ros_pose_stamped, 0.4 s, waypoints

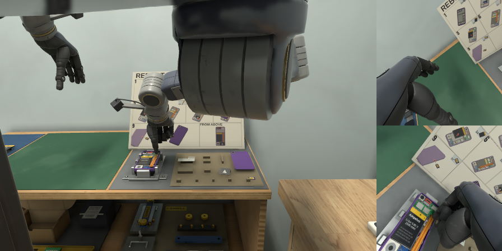R 526 -29 48, -1 0 -100, 100 10 -1, 0, tips 21 44 80, 17 47 124, 6 43 75, -10 40 66, -23 39 60. L 490 191 271, 0 0 -100, -100 0 0, 96, tips 15 12 123, 21 -106 124, 4 -106 125, -13 -107 122, -28 -104 102. Base. Camera -192 -174 362, 95 6 -31, 5 -100 -3
right_pose: {position: {x: 0.5260, y: -0.0286, z: 0.0478}, orientation: {x: -0.672, y: -0.740, z: 0.002, w: 0.003}}
right_gripper: {position: 0.0000}
right_thumb: {thumb_x: 0.0212, thumb_y: 0.0439, thumb_z: 0.0804}
right_index: {index_x: 0.0173, index_y: 0.0473, index_z: 0.1244}
right_middle: {middle_x: 0.0061, middle_y: 0.0434, middle_z: 0.0745}
right_ring: {ring_x: -0.0103, ring_y: 0.0400, ring_z: 0.0664}
right_little: {little_x: -0.0226, little_y: 0.0388, little_z: 0.0596}
left_pose: {position: {x: 0.4897, y: 0.1905, z: 0.2707}, orientation: {x: 0.707, y: -0.707, z: -0.001, w: 0.000}}
left_gripper: {position: 0.0960}
left_thumb: {thumb_x: 0.0151, thumb_y: 0.0120, thumb_z: 0.1231}
left_index: {index_x: 0.0211, index_y: -0.1057, index_z: 0.1242}
left_middle: {middle_x: 0.0040, middle_y: -0.1062, middle_z: 0.1253}
left_ring: {ring_x: -0.0125, ring_y: -0.1069, ring_z: 0.1216}
left_little: {little_x: -0.0281, little_y: -0.1044, little_z: 0.1022}
base: {forward: 0.0000, left: 0.0000, turn_left: 0.000}

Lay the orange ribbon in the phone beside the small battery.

right_pose: {position: {x: 0.5254, y: -0.0287, z: 0.0411}, orientation: {x: -0.673, y: -0.740, z: 0.002, w: 0.003}}
right_thumb: {thumb_x: 0.0210, thumb_y: 0.0438, thumb_z: 0.0807}
right_index: {index_x: 0.0169, index_y: 0.0466, index_z: 0.1241}
right_middle: {middle_x: 0.0059, middle_y: 0.0437, middle_z: 0.0747}
right_ring: {ring_x: -0.0103, ring_y: 0.0400, ring_z: 0.0663}
right_little: {little_x: -0.0226, little_y: 0.0388, little_z: 0.0595}
left_pose: {position: {x: 0.4894, y: 0.1902, z: 0.2707}, orientation: {x: 0.707, y: -0.707, z: -0.001, w: 0.000}}
base: {forward: -0.0001, left: -0.0001, turn_left: 0.000}
